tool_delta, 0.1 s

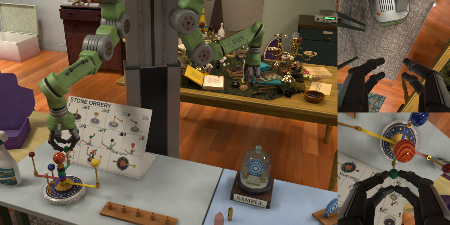R -372 680 1052, -2 98 19, -99 1 -17, 18, tips 18 -17 146, 18 17 146, -18 7 143, -18 -6 143. L 413 653 1598, 0 100 0, -2 0 100, 40, tips 18 28 147, 18 -28 147, -18 -28 147, -18 28 146. Base. Camera 847, 0 46 89, 100 0 0

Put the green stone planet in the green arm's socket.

R502500504500500500485t500508497i500487496m500497499r500503499 L500500500500500500499i500499499m500499499r500500500 B500500500
